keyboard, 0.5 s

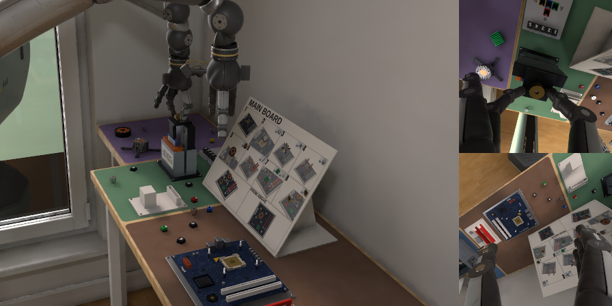R 4 484 1232, 0 100 0, -2 0 100, 126, tips 0 -75 145, 23 74 147, 0 74 147, -23 74 147. L -129 629 1648, -1 100 0, 61 0 -79, 36, tips 0 29 145, 23 -93 137, 0 -25 147, -23 -90 139. Base. Camera 818, 2 42 91, 100 -4 0

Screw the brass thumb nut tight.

L> d1 r1 s1 q61 thumb 0 -2 0 index 0 -4 -4 ring 0 -7 -6
